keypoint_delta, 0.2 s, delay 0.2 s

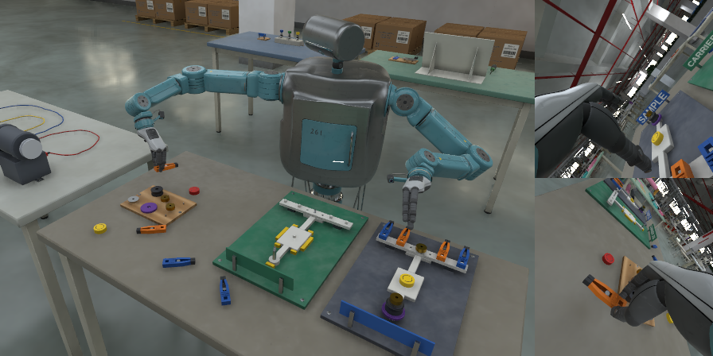R -367 681 1216, -6 100 -3, 62 1 -78, 7, tips 15 31 124, 15 62 125, 6 44 68. L 383 617 832, -13 71 -69, 39 68 62, 96, tips 15 12 123, 21 -106 124, 4 -106 125. Base. Camera 748, 1 51 86, 100 -2 0

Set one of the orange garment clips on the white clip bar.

R618460479465490455459490467t502522492i504481493m500500496 L500500500i500500500m500500500 B500500500
